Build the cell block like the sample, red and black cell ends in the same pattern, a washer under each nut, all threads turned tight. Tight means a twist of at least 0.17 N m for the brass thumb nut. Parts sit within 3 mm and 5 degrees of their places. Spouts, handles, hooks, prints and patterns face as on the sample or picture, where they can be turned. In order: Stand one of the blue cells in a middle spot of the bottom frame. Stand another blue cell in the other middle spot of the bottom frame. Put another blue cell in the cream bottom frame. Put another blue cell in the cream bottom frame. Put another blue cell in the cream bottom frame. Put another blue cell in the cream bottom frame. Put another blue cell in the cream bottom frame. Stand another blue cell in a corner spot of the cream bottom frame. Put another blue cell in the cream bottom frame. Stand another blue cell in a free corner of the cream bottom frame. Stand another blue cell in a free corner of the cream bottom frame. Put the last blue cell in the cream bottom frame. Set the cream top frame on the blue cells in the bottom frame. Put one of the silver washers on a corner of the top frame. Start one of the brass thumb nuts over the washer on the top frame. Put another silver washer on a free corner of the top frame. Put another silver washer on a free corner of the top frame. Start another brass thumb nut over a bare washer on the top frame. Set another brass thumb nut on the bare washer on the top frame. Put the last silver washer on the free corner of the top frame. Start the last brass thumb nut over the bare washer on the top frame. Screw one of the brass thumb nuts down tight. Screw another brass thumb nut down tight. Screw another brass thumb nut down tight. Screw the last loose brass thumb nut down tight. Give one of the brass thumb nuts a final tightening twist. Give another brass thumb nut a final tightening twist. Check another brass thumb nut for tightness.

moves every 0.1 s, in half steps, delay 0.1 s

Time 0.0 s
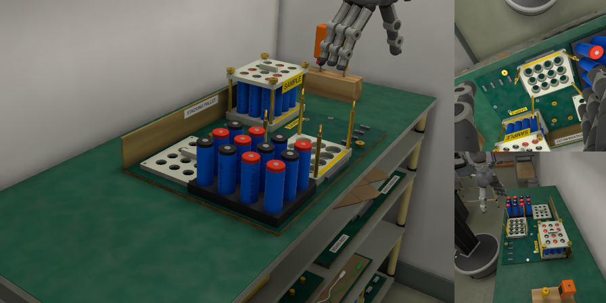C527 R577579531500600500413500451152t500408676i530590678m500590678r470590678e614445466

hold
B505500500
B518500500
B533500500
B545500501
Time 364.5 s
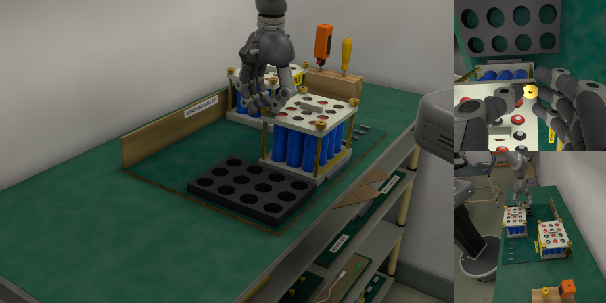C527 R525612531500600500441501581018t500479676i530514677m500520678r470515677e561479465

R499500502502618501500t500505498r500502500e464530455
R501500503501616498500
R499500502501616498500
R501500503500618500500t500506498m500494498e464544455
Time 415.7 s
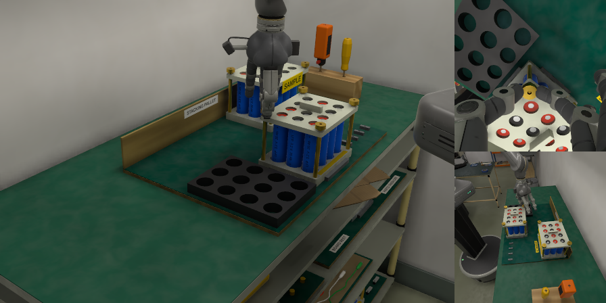C527 R525612532500600500500500600016t500478675i530598675m500517677r470595677e557482461

R500498500498530499500
R500498500498520499500
R500498500500508500500
hold
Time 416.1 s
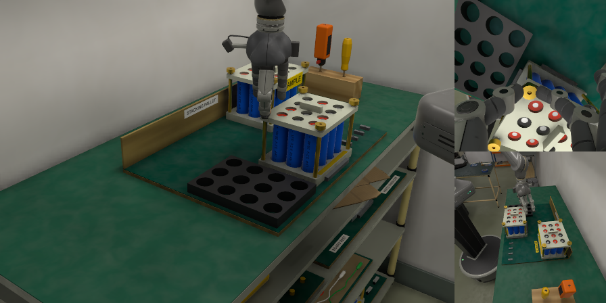C527 R525612532500600500517500599016t500478675i530598675m500517677r470595677e556483459

hold
R502498501500514500500
R502498501500528500500
R502498501500532500500
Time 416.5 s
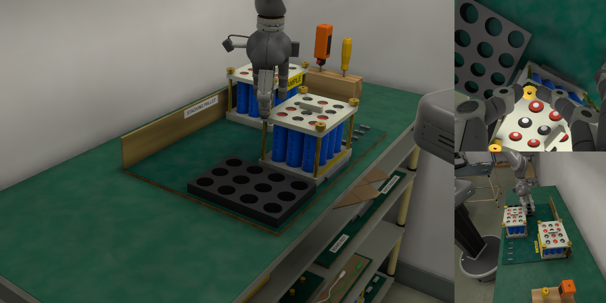C527 R525612532500600500523500597016t500478675i530598675m500517677r470595677e555484458

R502498501500530500500
R502498501500520500500
hold
hold
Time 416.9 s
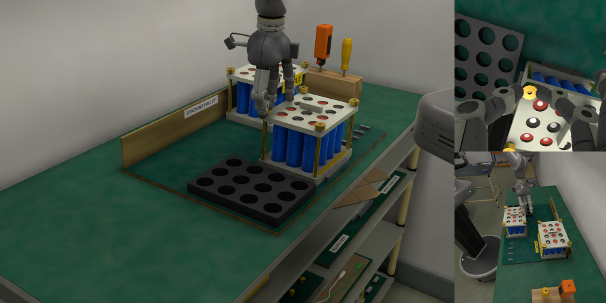C527 R525612532500600500538500592016t500478675i530598675m500518677r470595677e554485457

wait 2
Rt500514495m500480492
Rt500499500m500499500
Rt500498500m500501500
Rt500497500m500502500
Rt500497500m500503500
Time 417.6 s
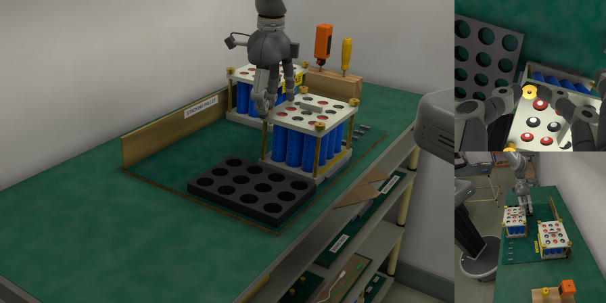C527 R525612532500600500539500592021t500476675i530598675m500520677r470595677e554485457

hold
hold
Ri500511494m500503500r500512493
Rt500499500i500516490m500503500r500517491
Rt500499500i500520487m500503500r500521487
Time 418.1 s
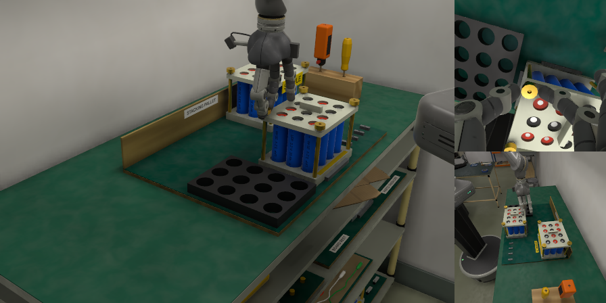C527 R525612532500600500539500592026t500473675i530603673m500523677r470599674e554485457

Ri500517488r500516489
Rt500499500i500512491r500513490
Ri500506494r500509493
Ri500503497m500501500r500506495
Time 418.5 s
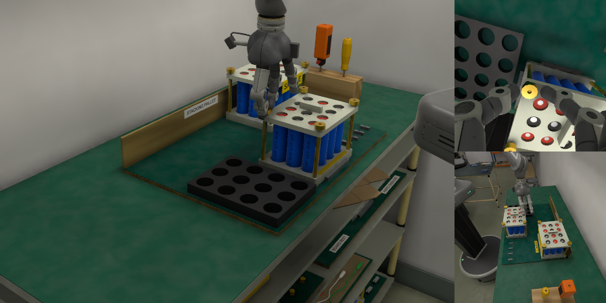C527 R525612532500600500539500592029t500473676i530622660m500525678r470620661e554485457

hold
hold
Ri500501499r500501499
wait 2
R503484502
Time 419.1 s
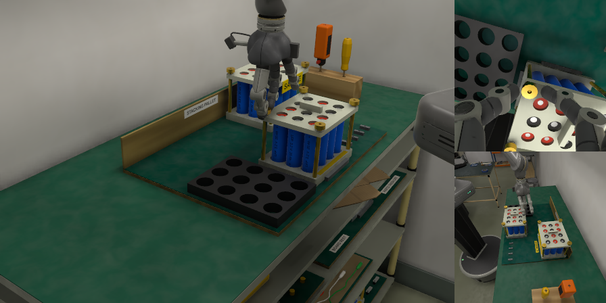C527 R525612532500600500539500592030t500472676i530624657m500526678r470624657e554485457

R508466510500498500500
R523456532500496500500e516482512
R541456557498494499500e517484531
R554472577498492499500e515490553
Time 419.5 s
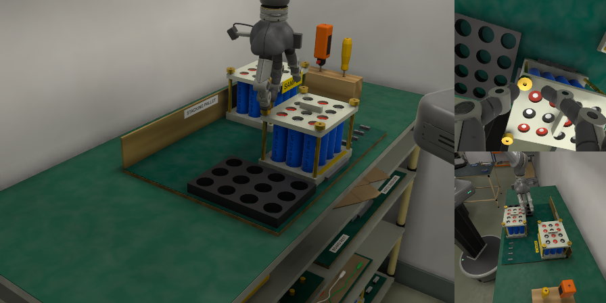C527 R528605537500600501537499593030t500472676i530624657m500526678r470624657e558481460

R561494585500490500500e510500566
R562508588500490500500e506508571
R560516587500490500500e504516572
R558526579500490500500e502520571
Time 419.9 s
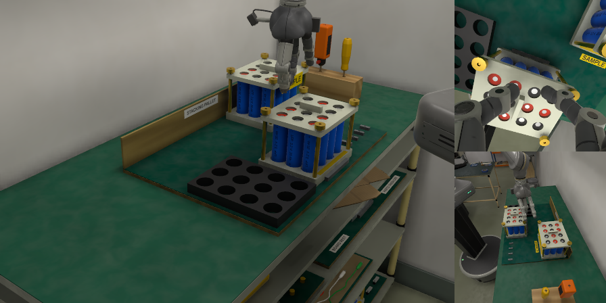C527 R541604555500600500530500595030t500472676i530625657m500526678r470624657e560483476

R550530569502492501500e502522564
R533532545502494501500
R517528522
R505516508
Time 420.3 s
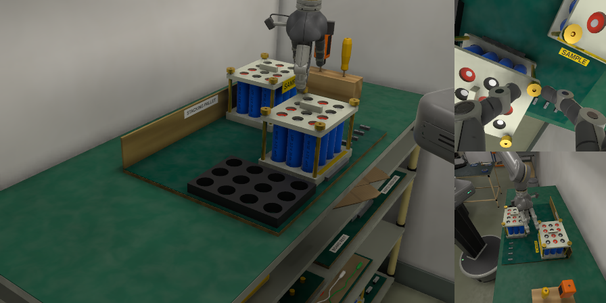C527 R551610568500600499525501597031t500472676i530625657m500526678r470624657e560487486

hold
hold
hold
R503500499t500504500m500496500
R504502500
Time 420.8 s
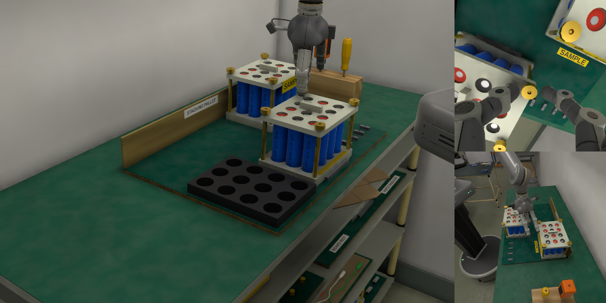C527 R551612568500600500525500597030t500472676i530625657m500526678r470624657e559487487

Rt500504500
R500502500t500504500m500496500
R500502500500502500500t500499500m500496500
R500502500500506500500
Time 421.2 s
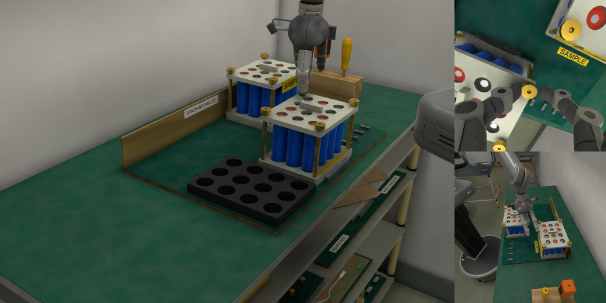C527 R551612568500600500525500597022t500476676i530625657m500521678r470624657e559488487

R502500501500518500500m500496500
R500500500500534500500t500504499i500500501m500494498
R501500498500552500500t500516495i500495504m500479491r500495505
R501500498500560500500t500526490i500493506m500466482r500493506
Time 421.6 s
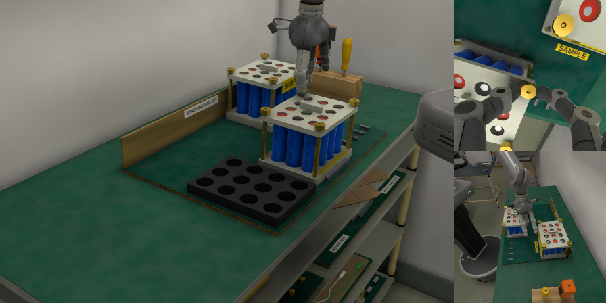C527 R551612568500600500543500590020t500475676i530625656m500518678r470624657e557490485

R501500498500554500500t500527488i500490508m500462479r500493506
R500500500500542500500t500527488i500493506m500461479r500492506e479520488
R500500500500524500500i500495503m500461478r500492506
Ri500497502r500492506
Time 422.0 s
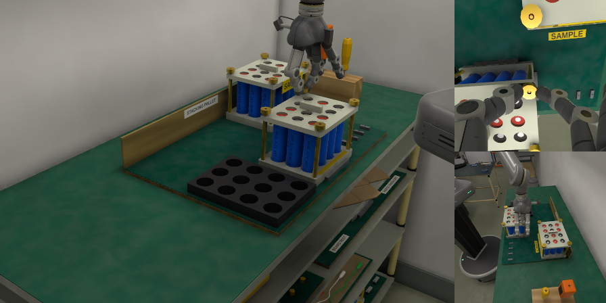C527 R552612568500600500573500569016t500478675i530611668m500517677r470616664e553493483

Ri500497502r500492505
Ri500494504r500492505
R500500500500502500500i500495503r500492505
R500500500500510500500i500498501r500492505
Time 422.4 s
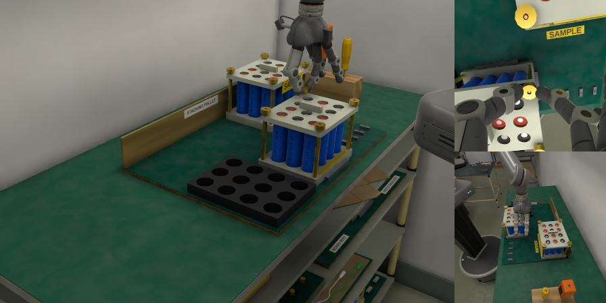C527 R552612568500600500573500568016t500478675i530606671m500517677r470606671e553493483

R500500500500520500500i500499500r500494503
R500500500500530500500i500498501r500497501
R500500500500538500500
R500500500500534500500i500496502r500497501
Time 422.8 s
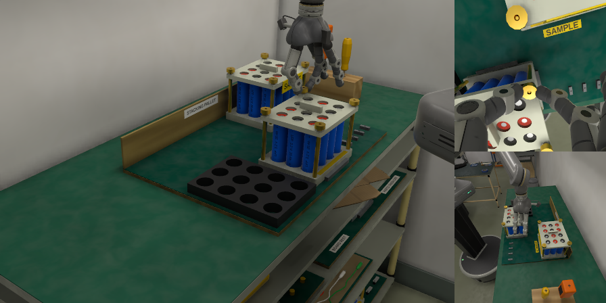C527 R552612568500600500584500554016t500478675i530604672m500517677r470599674e551496481

R500500500500524500500r500496502
R500500500500514500500
Ri500497501m500461479r500497501
hold
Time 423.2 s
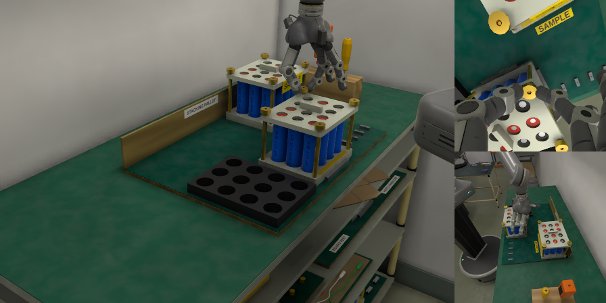C527 R552612568500600500591500541016t500478675i530600674m500517677r470596676e550497481

Ri500497501
R500500500499504502500i500496501
R500500500499514502500
R500500500500524500500
R500500500500530500500
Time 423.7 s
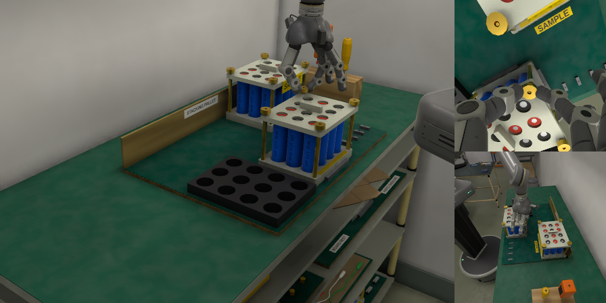C527 R552612568500600500593500537016t500478675i530595676m500517677r470594676e549497481

R500500500500530500500
R500500500500518500500
hold
hold
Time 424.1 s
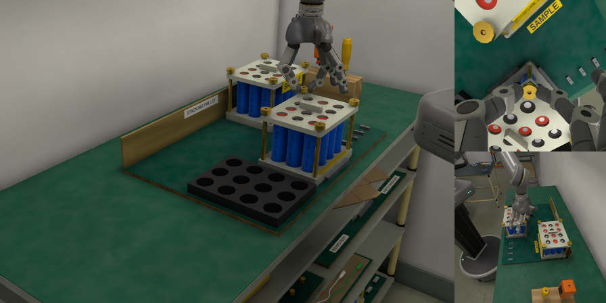C527 R552612568500600500598500519016t500478675i530594676m500517677r470594676e548499479

R500500500500514500500
R500500500500526500500
R500500500500530500500e487520495
R500500500499530502500
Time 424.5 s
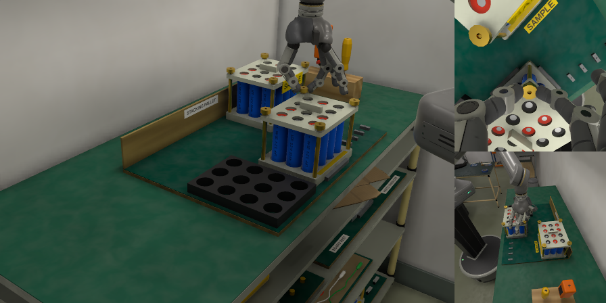C527 R552612568500600500600500507016t500478675i530594676m500517677r470594676e546502478

R500500500500520500500
hold
hold
R500500500499512502500
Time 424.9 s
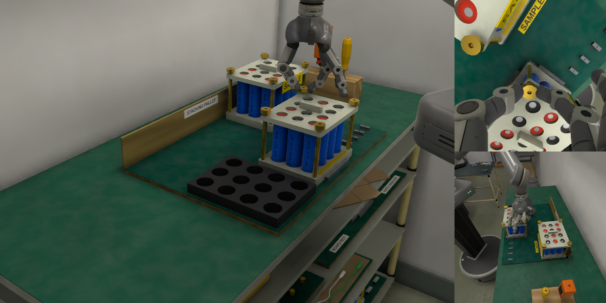C527 R552612568501600500600499496016t500478675i530594676m500517677r470594676e545503478

R500500500499524502500
R500500500500530500500
R501500498500528500500
R500500500500518500500
